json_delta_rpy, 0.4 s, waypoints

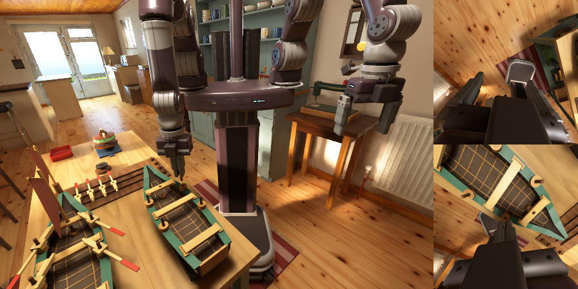R 371 -202 168, 0 0 -100, -5 -100 0, 6. L 404 288 309, 0 0 -100, 0 -100 0, 94. Base. Camera 872 -42 519, -89 -7 -46, -4 100 -6

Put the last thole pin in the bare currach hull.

{"right": {"position": {"x": 0.4, "y": -0.8, "z": -15.1}, "rotation": {"roll": 0.4, "pitch": 0.5, "yaw": 0.5}, "grip": 0.07}, "left": {"position": {"x": 0.2, "y": 0.1, "z": -0.1}}}
